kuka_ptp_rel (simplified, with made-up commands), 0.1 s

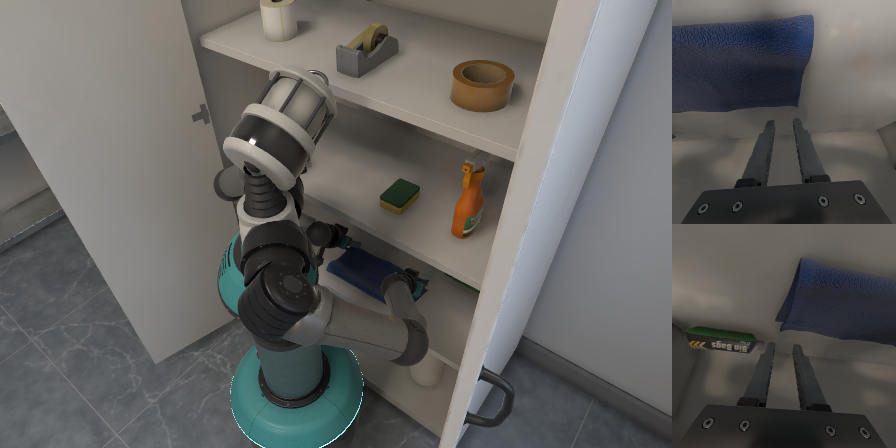R joints 52 3 -110 75 2 -33 73, 379 201 71, 46 59 -67, -79 61 -1, 26. L joints -44 40 -7 120 -24 -62 94, 209 384 69, 47 49 -73, -74 68 -1, 26. Torso joints 12. Camera 94 -660 1170, 4 72 -70, 99 -10 -4

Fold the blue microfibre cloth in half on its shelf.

R: PTP_REL {A1 -0.86, A2 -2.17, A3 0.11, A4 -4.51, A5 0.09, A6 2.21, A7 -0.25}
R: GRIP(28.7)
L: PTP_REL {A1 0.56, A2 -0.27, A3 0.17, A4 -2.08, A5 -0.04, A6 1.35, A7 0.47}
L: GRIP(29.0)
